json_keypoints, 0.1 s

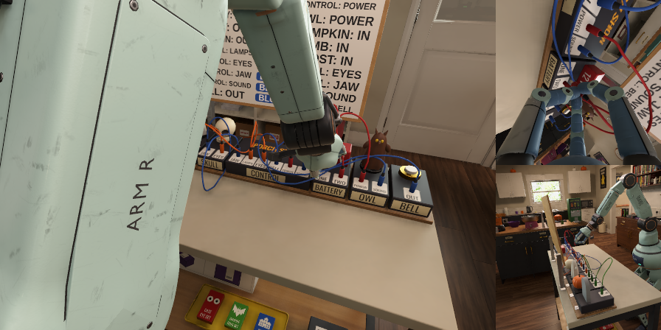R 548 -96 125, 73 -8 -68, 67 -10 73, 1, tips 0 -5 141, 10 1 143, -10 2 143. Base. Camera -41 -134 491, 77 30 -56, 36 -93 0
{"arm": {"points": [460.2, -86.9, 206.5, 540.7, -94.9, 117.2, 554.8, -96.9, 132.6], "thumb": [0.0, -5.2, 140.9], "index": [10.4, 1.2, 143.5], "middle": [-9.6, 2.0, 143.4]}, "base": [0.0, 0.0, 0.000]}

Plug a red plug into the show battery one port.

{"arm": {"points": [477.5, -87.6, 184.2, 558.1, -95.6, 95.1, 571.6, -97.5, 109.7], "thumb": [0.0, 0.7, 137.4], "index": [-8.6, -2.1, 131.6], "middle": [8.6, -4.8, 131.5]}, "base": [0.0, 0.1, 0.000]}
